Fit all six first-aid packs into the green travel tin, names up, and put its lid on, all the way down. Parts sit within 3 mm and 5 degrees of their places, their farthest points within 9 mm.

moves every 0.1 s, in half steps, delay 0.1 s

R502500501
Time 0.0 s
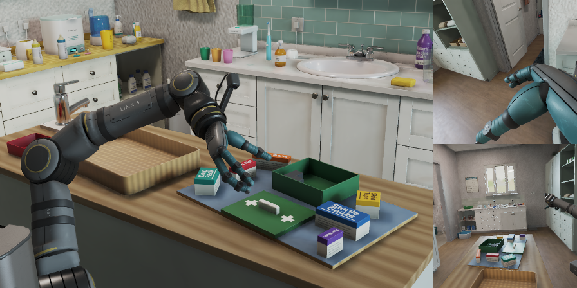C520 R513591469581552472461512409081t513490603i518589604m503590605e414600506

R502496501
R502488501e500488500
R500476500e500474500
R501462498e499460502
R500450500e500452500
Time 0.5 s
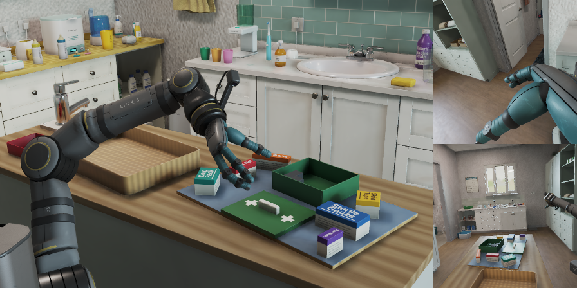C520 R512589469581552472461512409081t513490603i518589604m503590605e414598506

R502440501e504446498
R502436501e505446497
R503442500e504448498
R503448500e501450498
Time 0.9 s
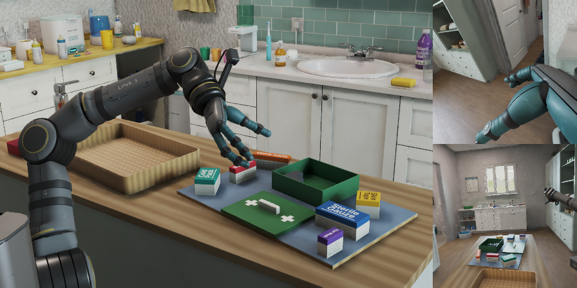C520 R512578469581552472461512409081t513490603i518589604m503590605e414589505

R502454501e499452502
R502454501e499452502
R502452501e499452502
R500450500e500450500
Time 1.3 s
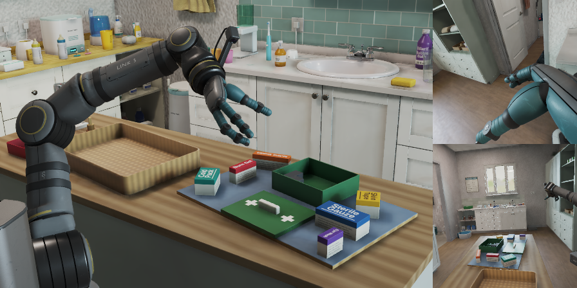C520 R513569469581552472461512409081t513490603i518589604m503590605e414579505

R500450500e500450500
R502452501e500450500
R502450501e500450500
R502450501e500450500
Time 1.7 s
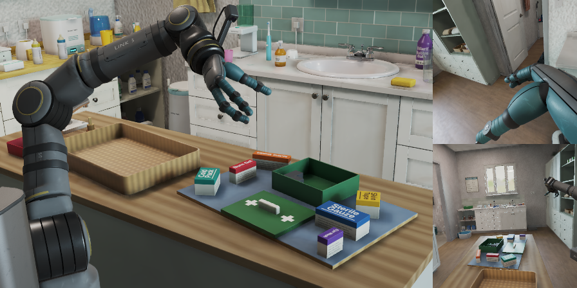C520 R512560469581552472461512409081t513490603i518589604m503590605e414570505

R500450500e500450500
R502452501e500450500
R502454501e499452502
R502462501e498454503
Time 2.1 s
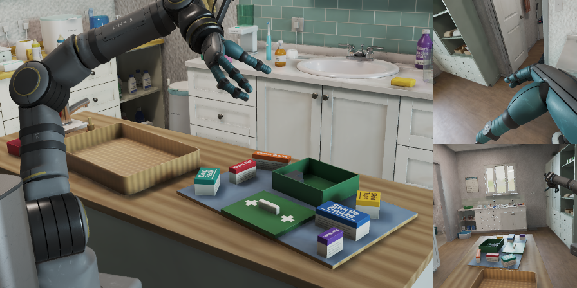C520 R512551469581552472460512409081t513490603i518589604m503590605e414561505

R503472500e496464502
hold
hold
hold
